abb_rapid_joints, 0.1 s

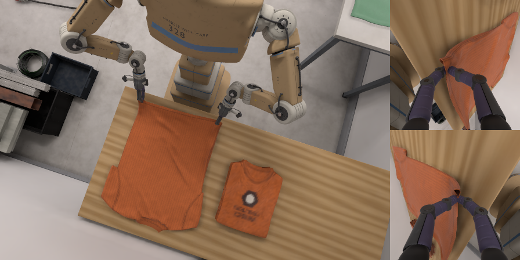R joints 67 39 -141 122 32 -69 -91, 333 -216 70, 61 10 -78, -77 -13 -62, 0, tips 0 -3 144, 0 8 148. L joints 70 34 -145 122 30 -70 -83, 333 205 71, 62 -11 -78, 77 -14 62, 0, tips 0 -6 140, 0 -15 151. Torso joints 611. Base. Camera 511 138 1216, -10 -3 -99, -31 95 0
T_ROB_R: MoveAbsJ [66.6,38.7,-141.0,122.4,31.7,-68.5,-90.7], vmax, fine, tool0;
T_ROB_R: g_MoveTo 0.0;
T_ROB_R: Set_thumb [0.0,-2.5,144.4];
T_ROB_R: Set_index [0.0,7.5,148.3];
T_ROB_L: MoveAbsJ [70.3,33.9,-145.4,122.1,29.5,-70.2,-83.4], vmax, fine, tool0;
T_ROB_L: g_MoveTo 0.0;
T_ROB_L: Set_thumb [0.0,-6.2,140.4];
T_ROB_L: Set_index [0.0,-15.2,151.1];
Set_torso [610.8];
Set_base [0.0,0.0,0.0];

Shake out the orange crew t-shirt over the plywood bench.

T_ROB_R: MoveAbsJ [59.4,35.4,-145.5,119.0,53.6,-67.2,-106.7], vmax, fine, tool0;
T_ROB_R: Set_thumb [0.0,24.6,125.6];
T_ROB_R: Set_index [0.0,-38.7,112.6];
T_ROB_L: MoveAbsJ [61.9,31.2,-148.6,118.6,52.3,-69.6,-101.3], vmax, fine, tool0;
T_ROB_L: Set_thumb [0.0,-25.0,127.5];
T_ROB_L: Set_index [0.0,36.8,111.1];
Set_base [-0.2,0.0,0.0];
